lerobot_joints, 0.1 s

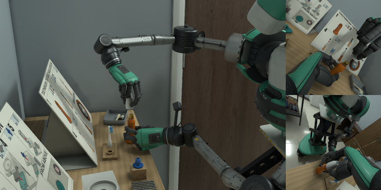R joints 105 39 -96 64 130 -105 -109, 518 -212 157, 0 0 -100, -76 66 0, 19, tips 15 28 124, 24 62 125, 6 63 125, -10 43 56, -22 42 51. L joints 37 5 -69 92 -43 -52 156, 513 -197 54, 50 -84 -21, -86 -52 1, 20, tips 16 -27 124, 26 -62 125, 5 -62 125, -10 -43 56, -22 -42 51. Torso joints 222. Base. Camera 536 848 562, -6 -94 -34, -100 6 -1
{"right_j1.pos": 105.5, "right_j2.pos": 38.8, "right_j3.pos": -96.0, "right_j4.pos": 64.1, "right_j5.pos": 130.1, "right_j6.pos": -104.9, "right_j7.pos": -109.0, "right_grip.pos": 20, "right_thumb_x.pos": 15.0, "right_thumb_y.pos": 28.5, "right_thumb_z.pos": 124.3, "right_index_x.pos": 24.3, "right_index_y.pos": 62.2, "right_index_z.pos": 125.3, "right_middle_x.pos": 6.2, "right_middle_y.pos": 62.6, "right_middle_z.pos": 125.3, "right_ring_x.pos": -9.8, "right_ring_y.pos": 42.6, "right_ring_z.pos": 55.8, "right_little_x.pos": -22.0, "right_little_y.pos": 42.2, "right_little_z.pos": 50.9, "left_j1.pos": 37.0, "left_j2.pos": 5.2, "left_j3.pos": -69.5, "left_j4.pos": 92.3, "left_j5.pos": -42.9, "left_j6.pos": -52.0, "left_j7.pos": 155.5, "left_grip.pos": 21, "left_thumb_x.pos": 15.5, "left_thumb_y.pos": -27.2, "left_thumb_z.pos": 123.9, "left_index_x.pos": 25.6, "left_index_y.pos": -61.8, "left_index_z.pos": 125.3, "left_middle_x.pos": 4.6, "left_middle_y.pos": -62.4, "left_middle_z.pos": 125.3, "left_ring_x.pos": -9.9, "left_ring_y.pos": -43.1, "left_ring_z.pos": 56.2, "left_little_x.pos": -21.9, "left_little_y.pos": -41.9, "left_little_z.pos": 50.5, "t1.pos": 222.2, "forward.pos": 0.0, "left.pos": 0.0, "turn_left.pos": 0.0}

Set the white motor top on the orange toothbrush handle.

{"right_j1.pos": 104.0, "right_j2.pos": 34.4, "right_j3.pos": -96.2, "right_j4.pos": 61.3, "right_j5.pos": 127.0, "right_j6.pos": -109.5, "right_j7.pos": -118.3, "right_grip.pos": 4, "right_thumb_x.pos": 17.3, "right_thumb_y.pos": 44.9, "right_thumb_z.pos": 120.1, "right_index_x.pos": 22.1, "right_index_y.pos": 54.4, "right_index_z.pos": 123.1, "right_middle_x.pos": 5.9, "right_middle_y.pos": 54.5, "right_middle_z.pos": 122.1, "right_ring_x.pos": -9.9, "right_ring_y.pos": 42.5, "right_ring_z.pos": 55.9, "right_little_x.pos": -21.4, "right_little_y.pos": 41.4, "right_little_z.pos": 51.6, "left_j1.pos": 37.0, "left_j2.pos": 5.1, "left_j3.pos": -69.6, "left_j4.pos": 91.9, "left_j5.pos": -43.2, "left_j6.pos": -51.7, "left_j7.pos": 155.8, "left_grip.pos": 6, "left_thumb_x.pos": 15.5, "left_thumb_y.pos": -66.3, "left_thumb_z.pos": 105.9, "left_index_x.pos": 21.0, "left_index_y.pos": -42.2, "left_index_z.pos": 117.3, "left_middle_x.pos": 4.7, "left_middle_y.pos": -42.5, "left_middle_z.pos": 116.3, "left_ring_x.pos": -10.0, "left_ring_y.pos": -43.3, "left_ring_z.pos": 56.1, "left_little_x.pos": -21.5, "left_little_y.pos": -41.9, "left_little_z.pos": 50.4, "t1.pos": 222.8, "forward.pos": 0.0, "left.pos": -0.1, "turn_left.pos": 0.0}
